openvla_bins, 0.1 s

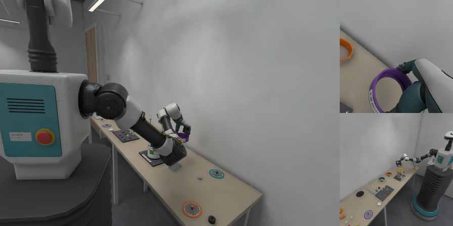R 76 154 1081, -7 96 26, 76 -12 64, 96, tips 14 -11 124, 24 105 125, 6 102 125, -10 42 58, -22 41 53. Base. Camera 609, 7 -96 -26

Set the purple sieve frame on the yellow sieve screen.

113 120 136 128 122 126 221 128 129 128 128 128 128 128 128 128 128 128 128 128 128 128 128 128 128
